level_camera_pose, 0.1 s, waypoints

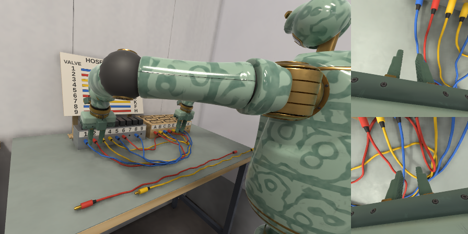R 67 283 920, -11 99 13, 76 0 65, 27. L -273 282 622, -17 96 20, 76 0 65, 27. Base. Camera 378, 3 23 97, 99 -15 0
R517571480489599513576500565027 L432571405483596520576500565027 B500500500

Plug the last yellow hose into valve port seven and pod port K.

L432571405483596520575500566027 B434502498
